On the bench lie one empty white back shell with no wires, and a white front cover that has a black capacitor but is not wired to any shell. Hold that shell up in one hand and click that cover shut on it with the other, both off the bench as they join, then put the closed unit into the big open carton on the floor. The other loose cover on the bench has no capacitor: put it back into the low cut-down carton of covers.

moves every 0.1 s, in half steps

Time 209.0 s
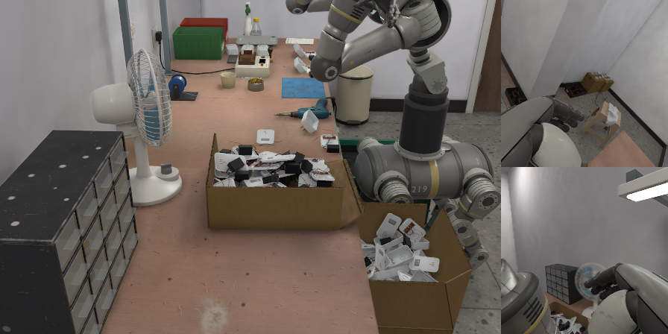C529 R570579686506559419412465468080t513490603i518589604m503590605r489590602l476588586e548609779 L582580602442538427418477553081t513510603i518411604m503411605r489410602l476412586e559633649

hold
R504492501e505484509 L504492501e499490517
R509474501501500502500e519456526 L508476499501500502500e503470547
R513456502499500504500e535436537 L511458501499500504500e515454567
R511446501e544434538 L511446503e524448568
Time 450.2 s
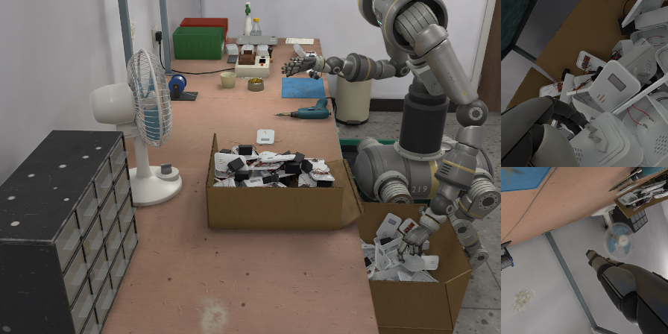C529 R536661759412464531462513408025t547587562i523622580m504629586r485622582l467603572e659678789 L631779596497598481591511540056t509498604i520429606m506428605r492464547l482465543e676668636

Lt500502500i500497500m500498500
Lt502504500i500494500m500495500r500500501l500500502
Lt503502500r500502505l500501503
Lt503500500l501502503
Lt502500500i500498499m499497500r500501503l500501504
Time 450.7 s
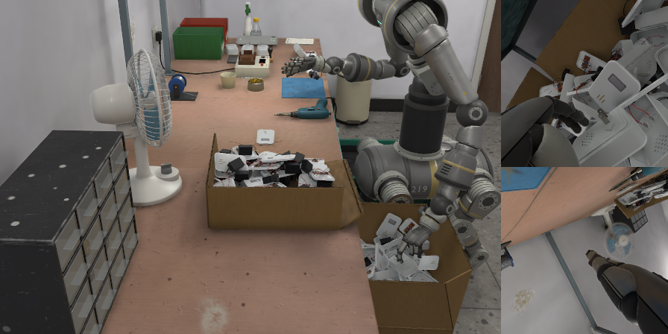C529 R536661759412464531462513408025t547587562i523622580m504629586r485622582l467603572e659678789 L631779596497598481591511540066t511501604i520422606m506423605r492466551l482466546e676668636

Li500498499r500500502
Li500498500m500498500r500500502l500500503
Lm500499500
Lr500500502
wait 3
R500494500 L498498501
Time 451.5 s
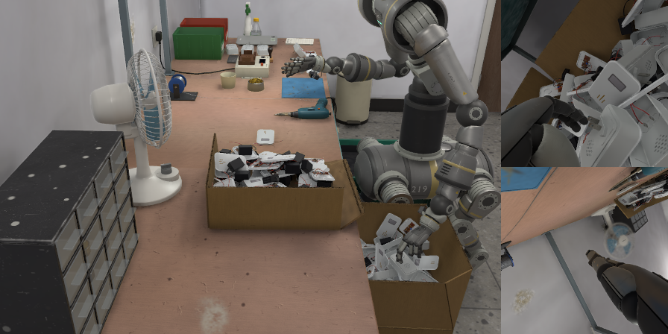C529 R536661759412465531462513408025t547587562i523622580m504629586r485622582l467603572e659678789 L631779596497598481591511540068t512501604i520420605m505420605r492466555l482467550e676668636

R500480500501500502500e498490501 L492486501501500502500e504492505
R502460499499500504500e498478501 L489470499499500504500e511482509
R504446501e497470503 L491454499e520472510
R502446499500500500500e494468508 L500448500e531464511
R500454500e495466510 L500452500e526466509
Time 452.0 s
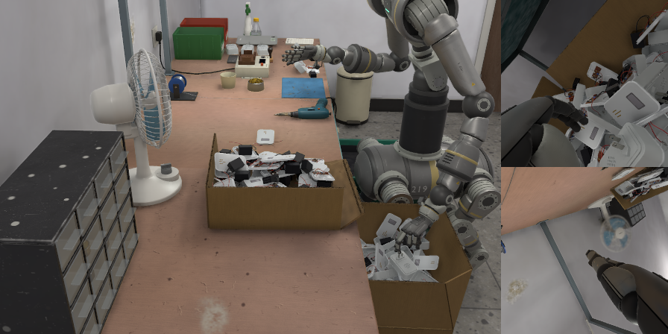C529 R537647759413462531462512408025t547587562i523622580m504629586r485622582l467603572e658673790 L628768596495598481591513540068t512501604i520420605m505420605r492466555l482467550e681662639

R500462500e496466508 L504458501e521468508
R500466500e498466507 L506462500e519470507
R498472501499500498500e498466507 L508466499501500497500e516470505
R498482501501500496500e501466502 L508474499e508474504
R498498501501500496500e504476499 L513488500499500496500e501484504
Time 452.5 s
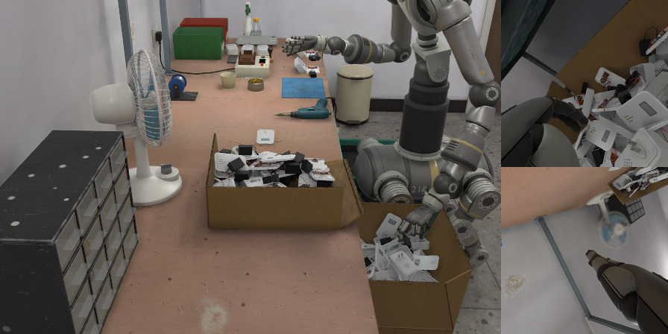C529 R536640759412464531462513408025t547587562i523622580m504629586r485622582l467603572e657663791 L630759596496598481591512540068t512501604i520420605m505420605r492466555l482467550e685654640

L509500501
hold
hold
R502496499
L500498500
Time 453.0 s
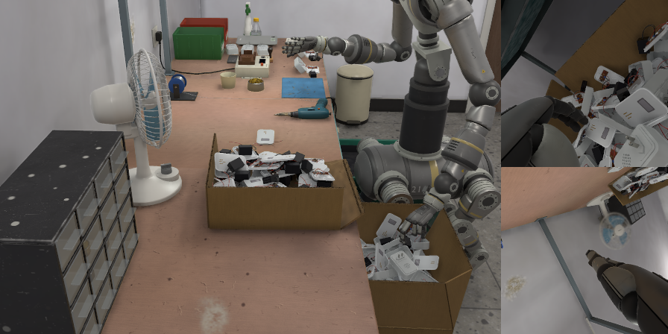C529 R536641759412464531462513408025t547587562i523622580m504629586r485622582l467603572e657662791 L631759596497598480591511540068t512501604i520420605m505420605r492466555l482467550e685653640

L498488501503500501500t501503500i500498500m500497500
L496474501
L492452501501504504500
L488432502502506506500
L484412501502506508500
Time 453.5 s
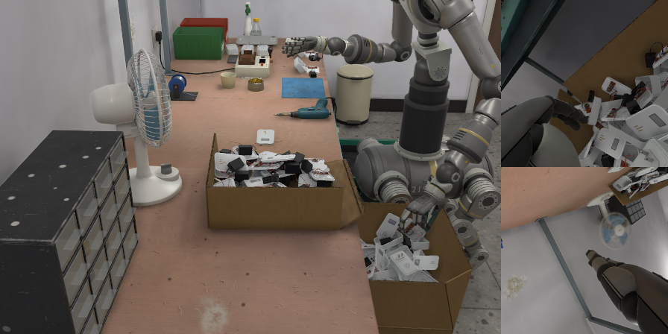C529 R536641759412464531462513408025t547587562i523622580m504629586r485622582l467603572e658662791 L629747596493598483592513537073t513504604i520418605m505418605r492466555l482467550e693648640

L482400504503506510500
L482396502503506510500
L480396502503508510500
L480396502503508510500
L480396502503506510500
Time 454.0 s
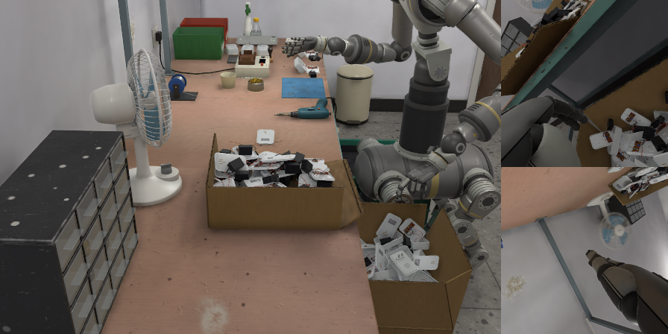C529 R536641759412464531462513408025t547587562i523622580m504629586r485622582l467603572e658662791 L623718597484598486593520532074t513504604i520418605m505418605r492466555l482467550e707633635

L480396504505506509500
L478398505505508509500
L470406512503508510500
L460416519502508508500
L446428528502508506500
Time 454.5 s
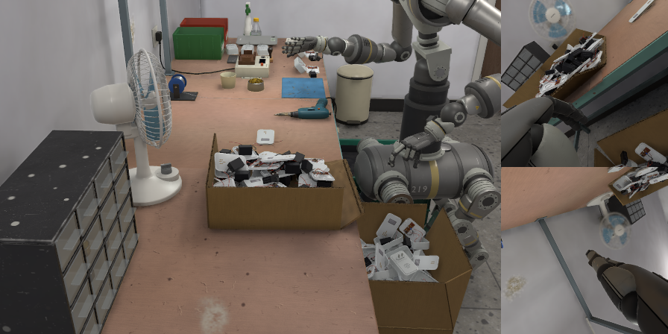C529 R536641759412464531462513408025t547587562i523622580m504629586r485622582l467603572e658662791 L615692601476597490593526526074t513504604i520418605m505418605r492466555l482467550e714619629

L432438536504508505500
L424446543504508505500
L420452546503508503500
L419452549503508503500
L419454549503508503500
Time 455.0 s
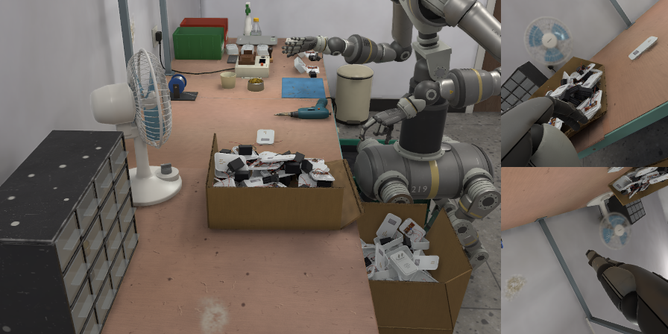C529 R536641759412464531462513408025t547587562i523622580m504629586r485622582l467603572e658662791 L593677613472596496594528520074t513504604i520418605m505418605r492466555l482467550e706628626

L417460548503508503500
L415466548503508501500
L411474549503510497500
L409484550504510494500
L407494551504510494500
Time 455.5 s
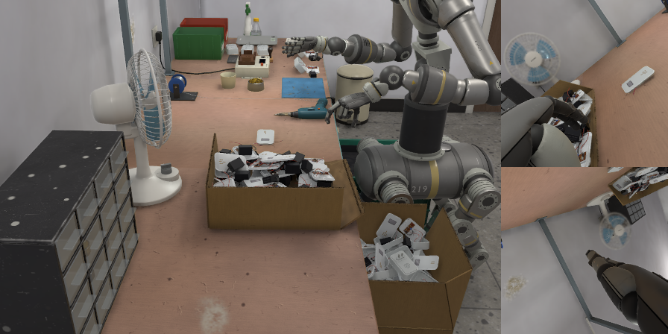C529 R536641759412464531462513408025t547587562i523622580m504629586r485622582l467603572e658662791 L568670627474596501596526512074t513504604i520418605m505418605r492466555l482467550e683642619

L407500551504510492500
L407502551505510490500
L405500549506510492500
L405502549506510492500
L408506548503508491500
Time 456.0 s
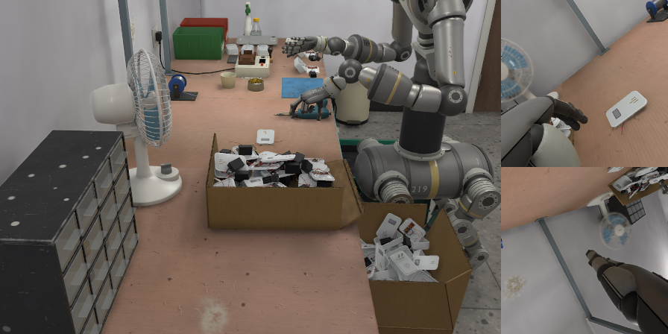C529 R536641759412464531462513408025t547587562i523622580m504629586r485622582l467603572e658662791 L542671641483598507599517504074t513504604i520418605m505418605r492466555l482467550e650650618

L413510544503508491500
L418516539505508490500
L424524533506508487500
L429530529506508487500
L438530524505508490500
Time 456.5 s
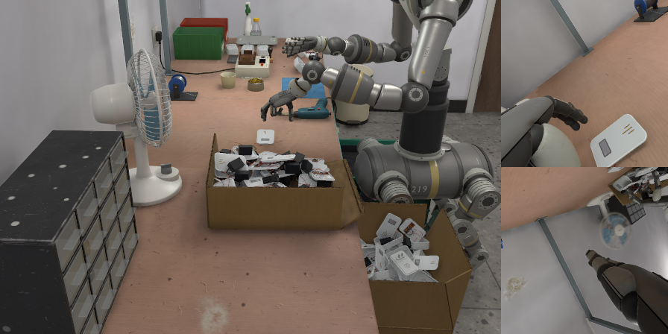C529 R536641759412464531462513408025t547587562i523622580m504629586r485622582l467603572e658662791 L521678651495599513600505497074t513504604i520418605m505418605r492466555l482467550e623650626

L448526521503506491500
L463518514502504493500
L476512510501502496500
L489506504
hold
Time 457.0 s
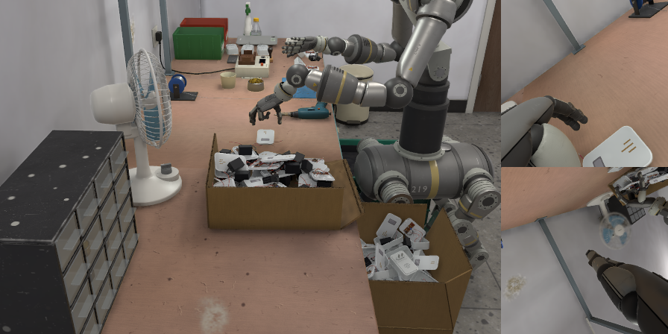C529 R536641759412464531462513408025t547587562i523622580m504629586r485622582l467603572e658662791 L514681654501599514600500494074t513504604i520418605m505418605r492466555l482467550e613649631

L500500500
hold
Lt500498500i500501500m500502500
L500506500
L499516503m500501500
L499528504
L500538506
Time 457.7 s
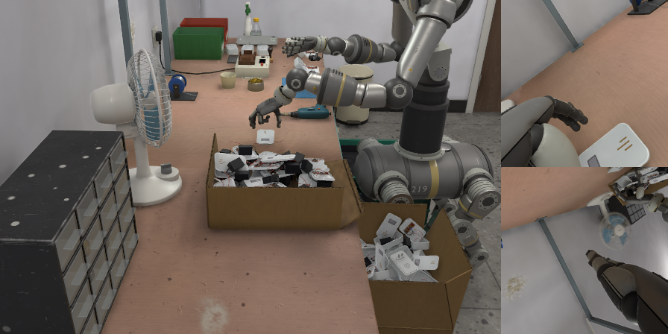C529 R536641759412464531462513408025t547587562i523622580m504629586r485622582l467603572e658662791 L513686655501599514600500494070t513502604i520419605m505419605r492466555l482467550e613649632

L500540506
L500536506
L499530504
L499522504
L501516502
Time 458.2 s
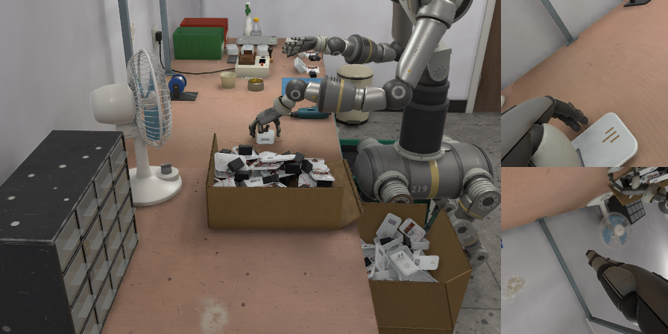C529 R536641759412464531462513408025t547587562i523622580m504629586r485622582l467603572e658662791 L513694656501599514600500494070t513502604i520419605m505419605r492466555l482467550e614651635

L500510500
L500504500
hold
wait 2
L498502501
hold
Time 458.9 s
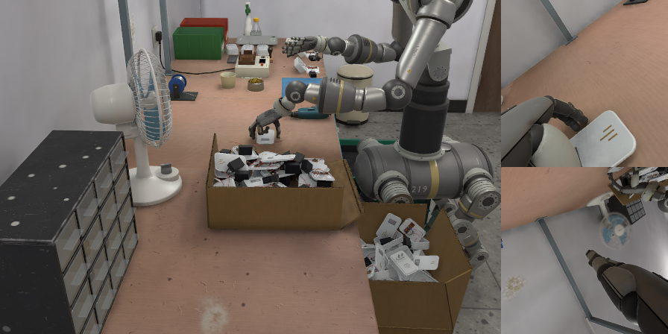C529 R536641759412464531462513408025t547587562i523622580m504629586r485622582l467603572e658662791 L513695656501599514600500494070t513502604i520419605m505419605r492466555l482467550e614651635

hold
L500502500t500494500i500503500m500504500
Lt500493500i500505500m500505500
Lt500493500i500505500m500505500
Lt500493500i500505500m500505500
Lt499494500i500505500m500505500
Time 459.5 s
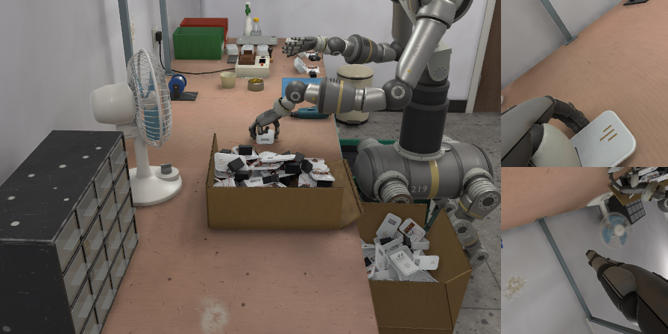C529 R536641759412464531462513408025t547587562i523622580m504629586r485622582l467603572e658662791 L513695656500599514600500494058t513494604i520424605m505423605r492466555l482467550e614651635

Lt499494500i500505500m500505500
Lt500500501i499500500m500505500
Lt501496500i499501500m500501500
Lt501490500i499504500m500503500r500500499l500500499
Lt501485499i500507500m500505500r500500497l500500498
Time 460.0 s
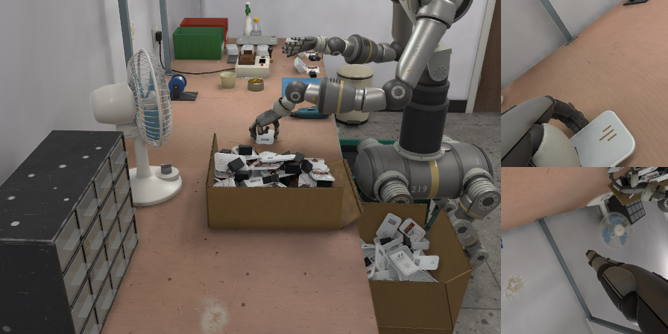C529 R536641759412464531462513408025t547587562i523622580m504629586r485622582l467603572e658662791 L513695656500599514600500494055t513493604i520425605m506425605r492466555l482467549e614651635

Lt501485499i500508500m500507500l501500498
Ll501500498
Lr500500498l501499498
Lr500500498l500500498
Lr500500498l500500498
L500498500
L500496500r500500498l500500498
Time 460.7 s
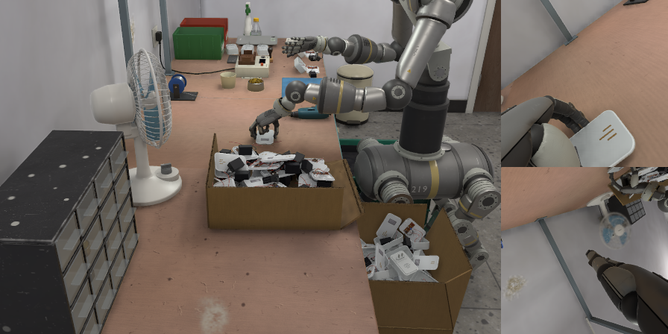C529 R536641759412464531462513408025t547587562i523622580m504629586r485622582l467603572e658662791 L513695656501599514600500494054t513492605i520426605m506425605r492466550l482467545e614651635

L500488500
L499474498
L500464494r499499499l500499499
L499456492
L499458492
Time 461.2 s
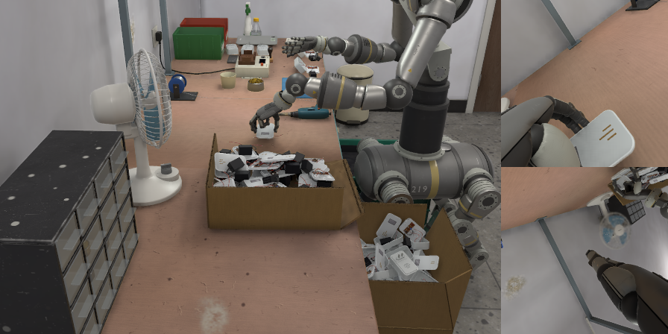C529 R536641759412464531462513408025t547587562i523622580m504629586r485622582l467603572e658662791 L513688655500599514600500494053t513492605i520426605m506425605r491466548l482466543e613650633

L500468494
L501480496m499507499r500499499l500499499
hold
hold
hold
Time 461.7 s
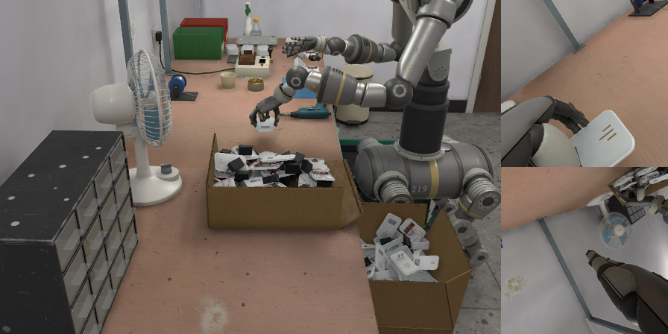C529 R536641759412464531462513408025t547587562i523622580m504629586r485622582l467603572e658662791 L513683654501599514600500495053t513492605i520426605m505425605r491465547l482465542e613649632

L501494491
L504484480499498503500
L507472464495494504500
L510464453493492504500
L512454439494490506500
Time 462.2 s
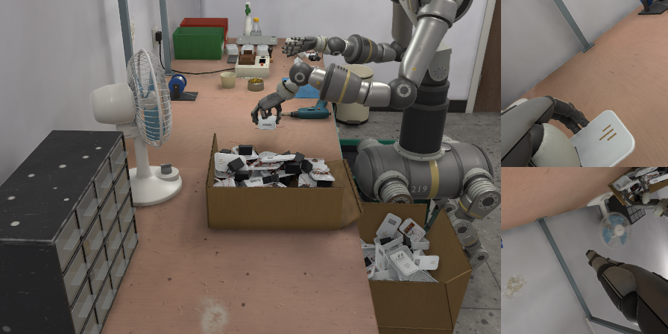C529 R536641759412464531462513408025t547587562i523622580m504629586r485622582l467603572e658662791 L515677647498599511600503498053t513492605i520426605m505426605r491465547l482465542e615648627

L514448432492490507500
L515444428490490507500
L514444426492488507500
L516450426492488507500t500485498r500499500
L517456423492490507500
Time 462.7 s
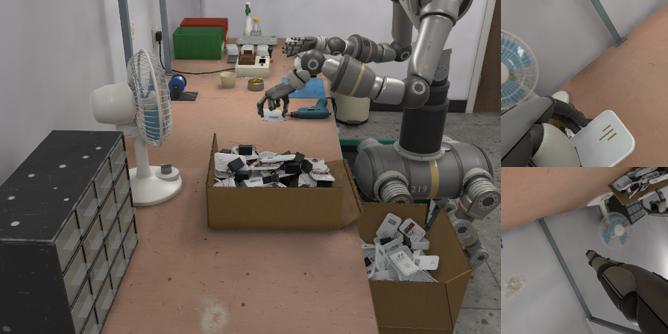C529 R536641759412464531462513408025t547587562i523622580m504629586r485622582l467603572e658662791 L519662626490599502599510508053t513492605i520426605m505425605r491465547l482465542e621643617

L518466419492490507500
L519474416492490507500
L521484414492490507500
L522490411492492507500
L523492409491492505500
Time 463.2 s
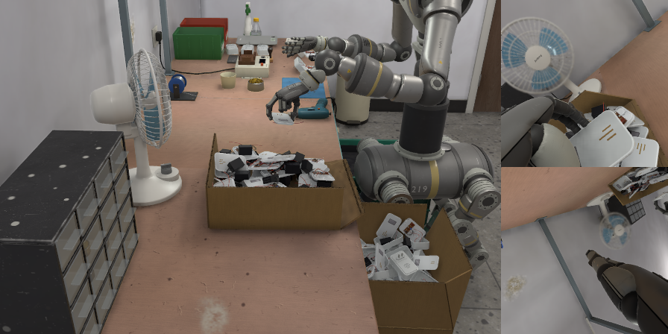C529 R536641759412464531462513408025t547587562i523622580m504629586r485622582l467603572e658662791 L524656602483598493597518516053t512491604i520426605m505425605r492464547l482465542e630637608

L523492409491490505500
L522492411494490506500
L523492413494492506500
L521494420493492504500
L517494434493492504500
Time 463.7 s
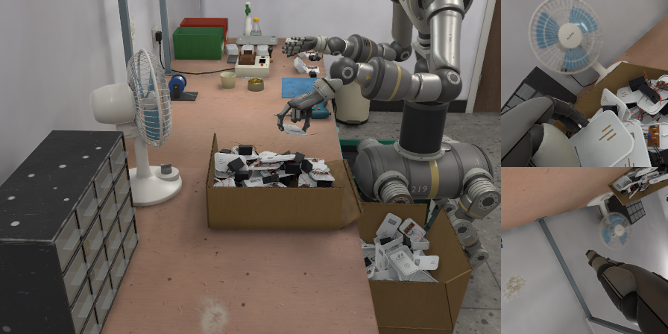C529 R536641759412464531462513408025t547587562i523622580m504629586r485622582l467603572e658662791 L530654578479597485594524523053t512491604i520426605m505425605r492464547l482465542e637632602

L510496453495494504500
L507498470
L504500486498498501500
hold
hold
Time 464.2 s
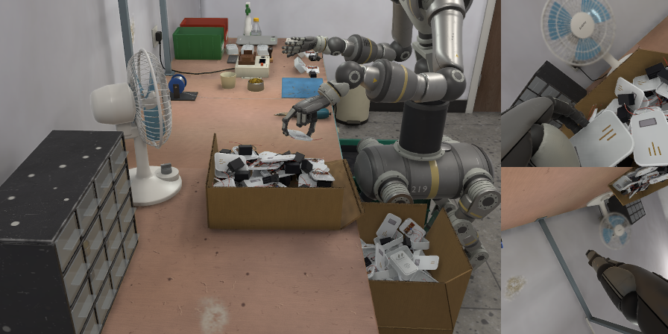C529 R536641759412464531462513408025t547587562i523622580m504629586r485622582l467603572e658662791 L532653570478596481593526525053t512491604i520426605m505425605r492464547l482465542e639631601

hold
L498506494502502499500
L498514488
L497526478503504497500
L495538470504506494500
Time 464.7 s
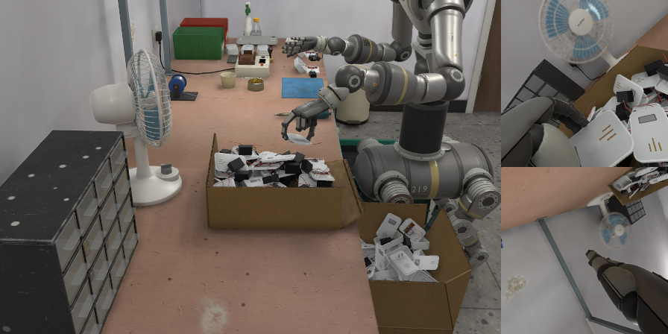C529 R536641759412464531462513408025t547587562i523622580m504629586r485622582l467603572e658662791 L532656568479596484594525524053t512491604i520426605m505425605r492464547l482465542e638630600

L493542464504508494500
L495546464504508494500
L495544464504506494500
L493540466504506494500
L495530477
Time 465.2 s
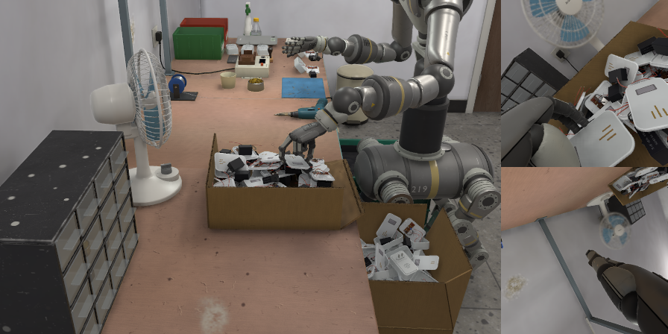C529 R536641759412464531462513408025t547587562i523622580m504629586r485622582l467603572e658662791 L530668558483598489597518518053t512491604i520426605m505425605r492464547l482465542e629628601

L498520486501502497500
hold
L499502498
hold
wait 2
L500504500
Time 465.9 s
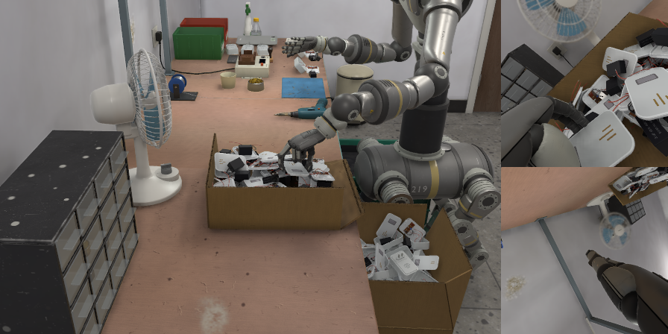C529 R536641759412464531462513408025t547587562i523622580m504629586r485622582l467603572e658662791 L530671556484598490597517517053t512491604i520426605m505425605r492464547l482465542e627628602

L500510500
L500512500
L499510498
L500510500
L500510500
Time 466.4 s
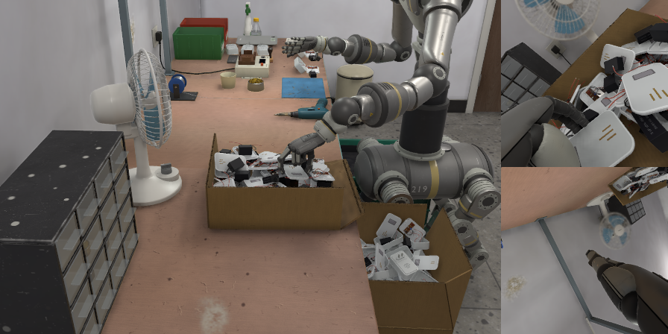C529 R536641759412464531462513408025t547587562i523622580m504629586r485622582l467603572e658662791 L530674556484598490597517518053t512491604i520426605m505425605r492464547l482465542e626629602

L500512500
L500512500
L500512500
L500510500
L500510500
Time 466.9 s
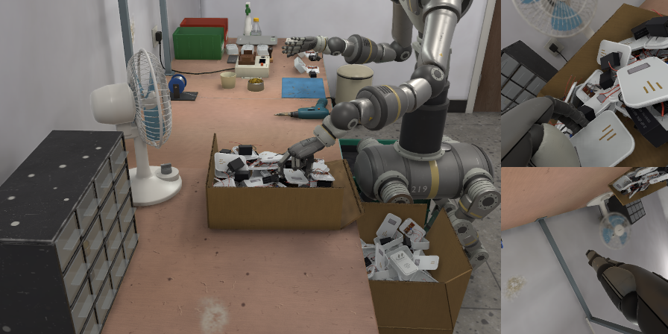C529 R536641759412464531462513408025t547587562i523622580m504629586r485622582l467603572e658662791 L530677556484598490597517517053t512491604i520426605m505425605r492464547l482465542e625630603

L500512500
L500512500
L500512500
L502510499
L500510500
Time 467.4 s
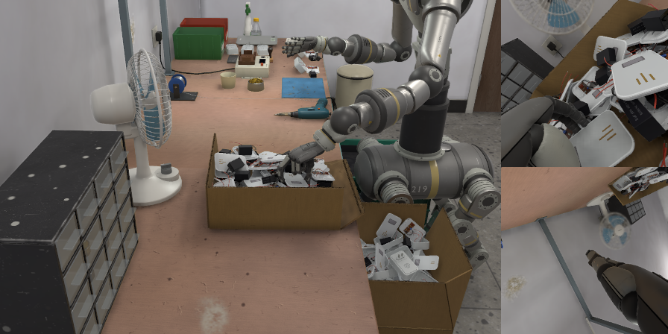C529 R536641759412464531462513408025t547587562i523622580m504629586r485622582l467603572e658662791 L530680556484598490597517517053t512491604i520426605m505425605r492464547l482465542e624631604

L500512500
L500512500
L500512500
L500512500
L500512500
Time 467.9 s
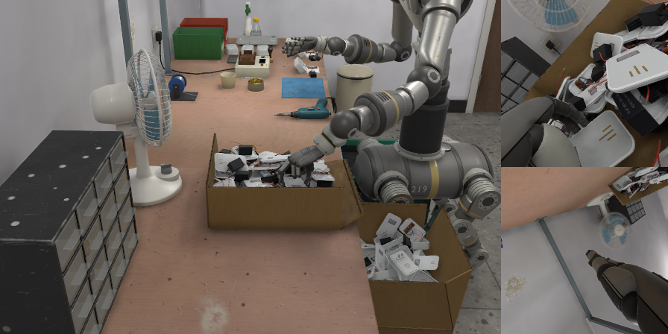C529 R536641759412464531462513408025t547587562i523622580m504629586r485622582l467603572e658662791 L530683556484598490597517517053t512492604i520426605m505426605r492464547l482465542e623631605

L500512500
L500516500
L500500500
hold
hold
